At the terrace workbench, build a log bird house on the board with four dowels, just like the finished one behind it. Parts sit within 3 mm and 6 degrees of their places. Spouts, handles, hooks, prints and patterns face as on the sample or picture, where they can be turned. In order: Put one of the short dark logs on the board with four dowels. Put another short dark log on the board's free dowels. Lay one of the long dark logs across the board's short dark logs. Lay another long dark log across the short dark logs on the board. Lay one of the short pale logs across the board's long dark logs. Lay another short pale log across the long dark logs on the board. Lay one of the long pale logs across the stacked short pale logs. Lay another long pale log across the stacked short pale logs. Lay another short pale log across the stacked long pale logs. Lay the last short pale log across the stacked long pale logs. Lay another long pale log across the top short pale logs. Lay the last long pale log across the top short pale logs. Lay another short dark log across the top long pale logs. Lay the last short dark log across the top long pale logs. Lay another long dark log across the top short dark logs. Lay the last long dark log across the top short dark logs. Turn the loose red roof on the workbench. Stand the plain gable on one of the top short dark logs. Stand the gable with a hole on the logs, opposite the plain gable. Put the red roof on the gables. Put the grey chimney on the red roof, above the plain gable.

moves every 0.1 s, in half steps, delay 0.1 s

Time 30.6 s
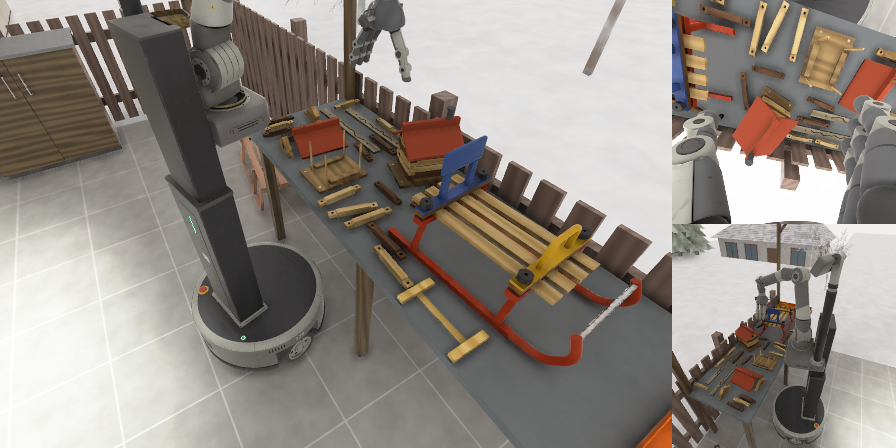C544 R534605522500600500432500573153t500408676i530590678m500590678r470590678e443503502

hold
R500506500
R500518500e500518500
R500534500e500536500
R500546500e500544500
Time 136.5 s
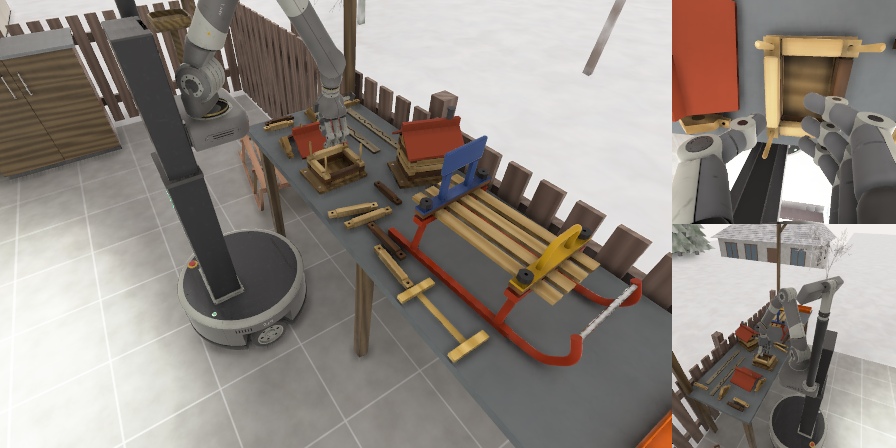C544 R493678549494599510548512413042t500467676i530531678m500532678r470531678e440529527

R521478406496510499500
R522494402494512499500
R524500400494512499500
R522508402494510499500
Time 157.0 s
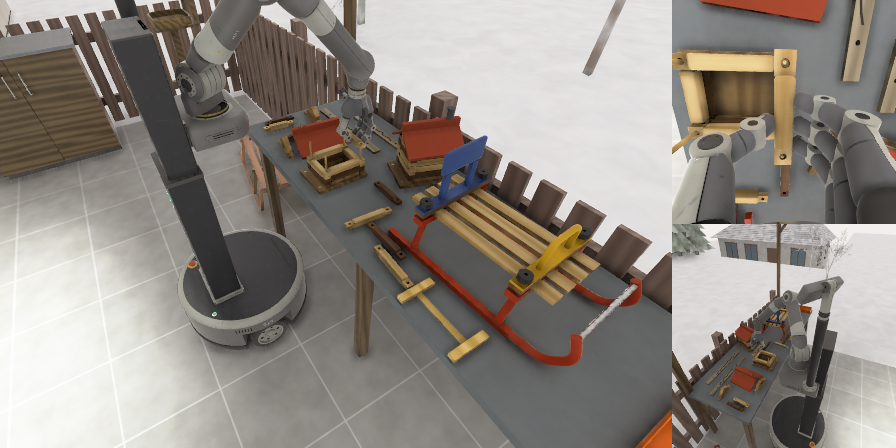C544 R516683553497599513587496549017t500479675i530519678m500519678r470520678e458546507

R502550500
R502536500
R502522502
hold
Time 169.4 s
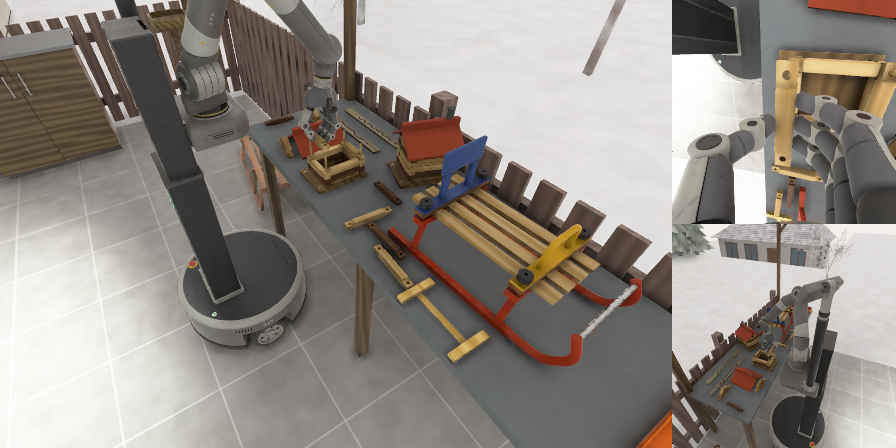C544 R482670536485599491585517550019t500479674i530520678m500521678r470521678e434530506

hold
R500508500
R500518500502500498500
R500530502
R500538500500500498500
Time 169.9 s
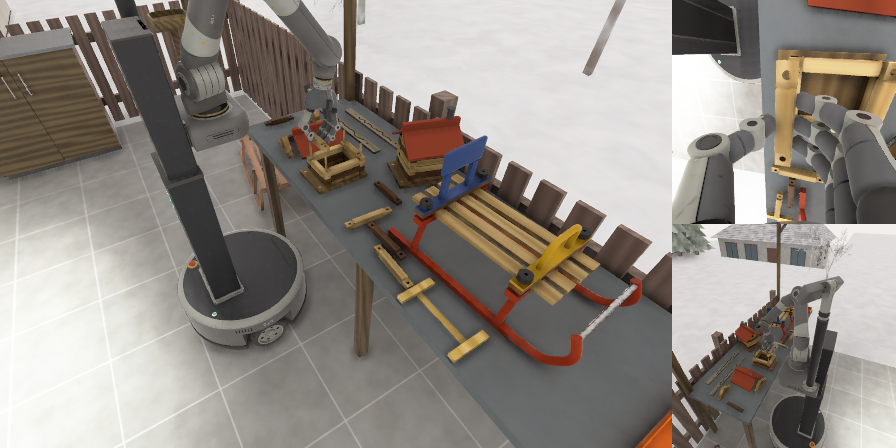C544 R482671536486599492585517550019t500479674i530520678m500521678r470521678e435531505

R500538500
R498536500
R498544500
R500556500e544532488
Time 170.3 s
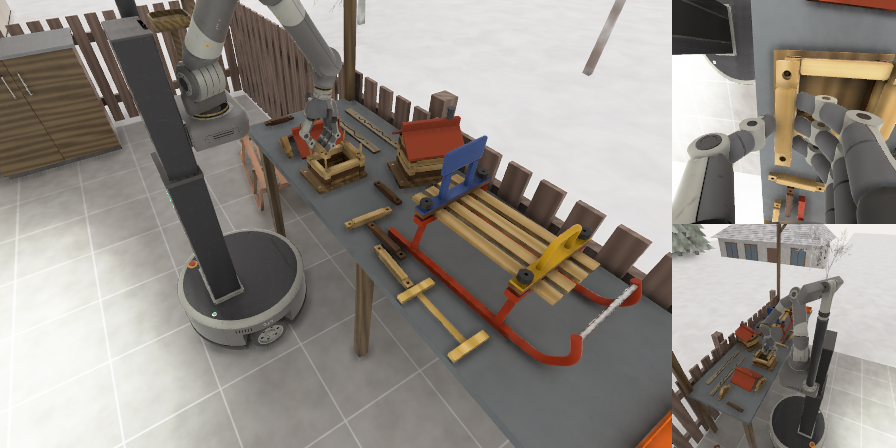C544 R482680536486599492585516550019t500479674i530520678m500521678r470521678e442535504

R500558500
R498550500
R498536500
R498522500
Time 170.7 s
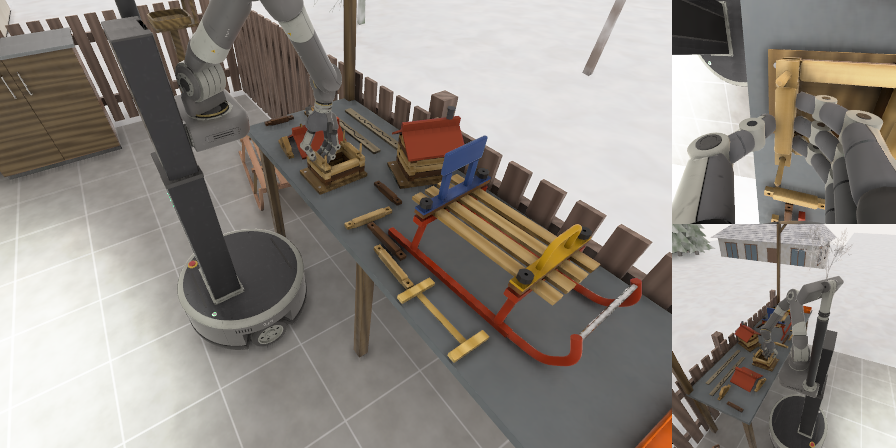C544 R482692536486599492585516550019t500479674i530520678m500521678r470521678e451542503

Rt500522492m500483493r500483493
hold
R498504500
hold
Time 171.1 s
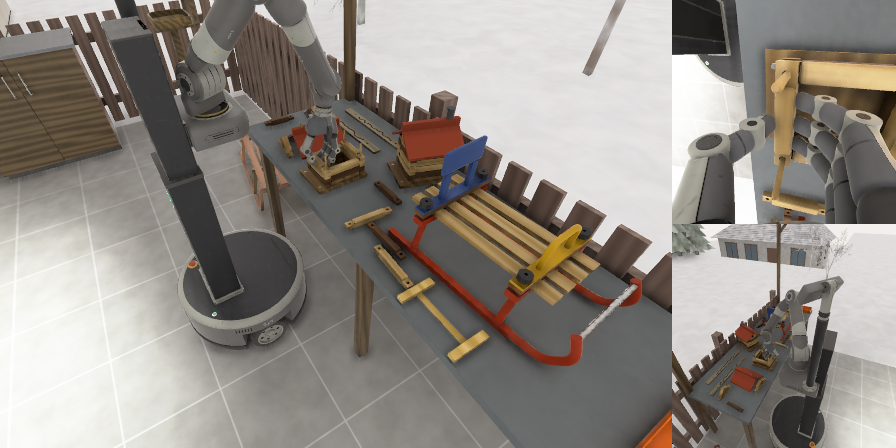C544 R482694536487599492585516550019t500478675i530519678m500520678r470520678e453543503

R498502500500500500500t500517494i500488496m500488496r500488496
Rt500506498i500496499m500496499r500496499
Rt500499500i500501500m500501500r500501500
Rt500498500i500502500m500502500r500502500
Rt500497500i500503500m500503500r500503500
Ri500503500m500503500r500503500
Rt500498500m500503500r500503500
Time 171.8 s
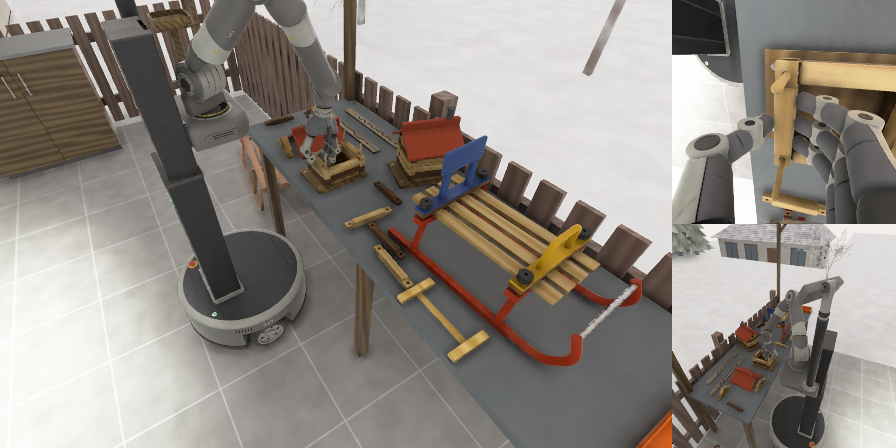C544 R482695536487599492585515550024t500476675i530522678m500522678r470523678e453544503

Rt500500499
Rt500499500i500503500
Rt500498501m500501500r500501500
Rt500498501i500502500
Rt500498501m500501500
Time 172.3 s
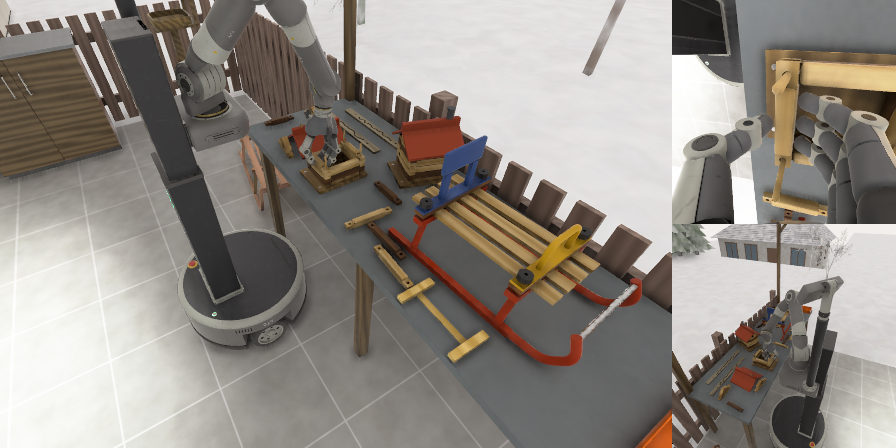C544 R482695536487599492585516550028t500474675i530525678m500525678r470525678e453544503

hold
Rt500495500i500504500m500504500r500504500
R500490500t500494500i500506500m500506500r500506500
R500478498i500505500
R501458496500498500500
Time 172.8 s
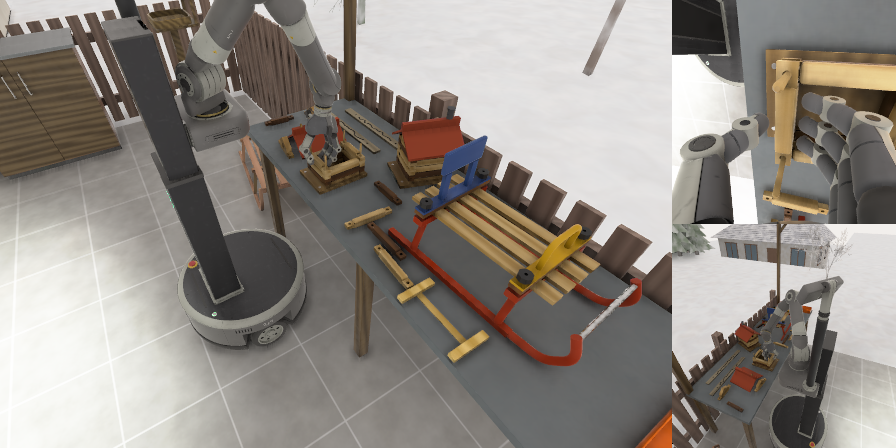C544 R482693536487599492585515550038t500469676i530530678m500530678r470530678e453543503

R503440494500496500500
R512426488500490500500t500499500
R519420478502482500500e436464493
R527436467502474498500e450478485
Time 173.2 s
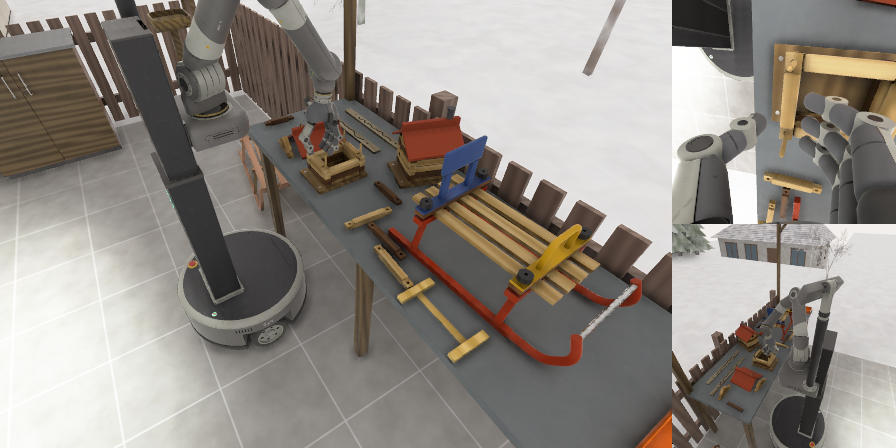C544 R484679534488599491582515555042t500467676i530531678m500532678r470532678e443536504

R532460458502470498500
R539482455502466498500
R539494453502464498500
R537498453502464498500
